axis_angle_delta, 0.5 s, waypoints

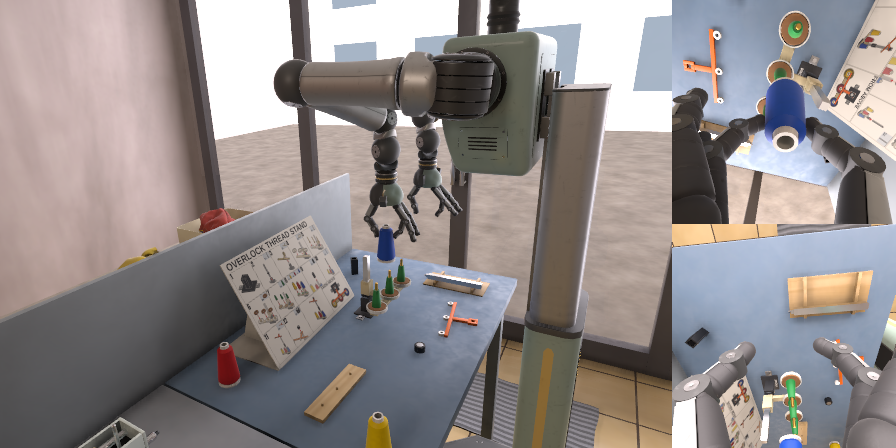R 323 -302 247, 0 0 -100, -100 0 0, 56, tips 0 -38 145, 23 102 129, 0 36 146, -23 103 129. L 331 -6 268, 1 -1 -100, 96 27 0, 33, tips 0 27 144, 23 -78 145, 0 -23 146, -23 -82 144. Base. Camera -169 1039 701, 51 -80 -33, -85 -52 -5

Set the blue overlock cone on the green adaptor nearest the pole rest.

right rotation: -0.59 -0.66 -0.47 0.2; gripper: 5.7; thumb: 0.0 0.0 0.0; index: 0.0 0.0 0.0; middle: 0.0 0.0 0.0; ring: 0.0 0.0 0.0
left position: -1.0 -7.9 -1.2; rotation: -0.66 -0.75 0.03 0.6; gripper: 1.8; thumb: 0.0 -1.7 -0.5; index: 0.0 0.0 0.0; middle: 0.0 2.5 -1.0; ring: 0.0 0.0 0.0
base: 0.0 0.0 0.0
